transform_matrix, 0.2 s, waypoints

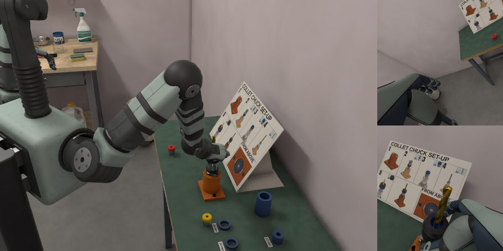R 508 -262 164, 37 44 -82, 76 -65 0, 57, tips 12 4 105, 20 74 105, 6 74 106, -9 34 55. L 304 420 372, 0 0 -100, -100 0 0, 81, tips 13 10 103, 18 -89 104, 3 -89 105, -11 -90 102. Base. Camera -332 -832 895, 67 54 -51, 63 -77 1
right matrix: 0.534 0.761 0.368 0.508 0.625 -0.648 0.435 -0.262 0.570 -0.002 -0.822 0.164; gripper: 0.057; thumb: 0.012 0.004 0.105; index: 0.020 0.074 0.105; middle: 0.006 0.074 0.106; ring: -0.009 0.034 0.055
left matrix: -0.001 -1.000 -0.002 0.304 -1.000 0.001 -0.003 0.420 0.003 0.002 -1.000 0.372; gripper: 0.081; thumb: 0.013 0.010 0.103; index: 0.018 -0.089 0.104; middle: 0.003 -0.089 0.105; ring: -0.011 -0.090 0.102
base: 0.000 0.000 0.000

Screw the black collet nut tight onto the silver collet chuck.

right matrix: 0.335 0.914 0.229 0.510 0.750 -0.405 0.522 -0.265 0.570 -0.003 -0.821 0.163; ring: -0.009 0.034 0.056
left matrix: -0.001 -1.000 -0.001 0.304 -1.000 0.001 -0.002 0.419 0.002 0.001 -1.000 0.372
